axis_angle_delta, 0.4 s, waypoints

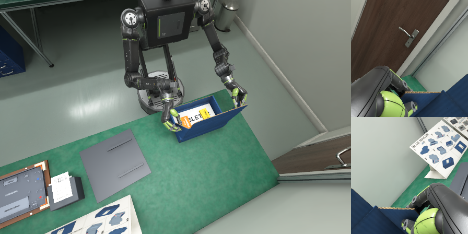R 683 -176 1021, 83 44 -34, 48 -88 1, 0, tips 15 39 123, 21 51 124, 5 52 124, -13 52 121, -27 56 108. L 684 157 1023, 83 -46 -32, -48 -88 0, 0, tips 15 -40 124, 21 -51 126, 5 -52 124, -12 -53 121, -28 -55 109. Base. Camera 874 -361 1740, -32 24 -92, 38 92 10

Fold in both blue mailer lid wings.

right position: -0.7 2.5 0.0; rotation: 0.02 -0.02 -1.00 17.4; thumb: 0.5 3.5 -2.0; index: -0.2 -2.0 -1.1; middle: 0.0 -1.0 -0.5; ring: 0.1 -0.6 -0.3; little: 0.0 0.0 0.0
left position: -0.9 -2.2 -0.2; rotation: 0.00 0.02 1.00 17.6; thumb: 0.5 -3.7 -2.2; index: -0.2 2.5 -1.3; middle: 0.0 1.0 -0.5; ring: 0.1 0.6 -0.3; little: 0.0 0.2 0.0
base: 0.0 0.0 0.0
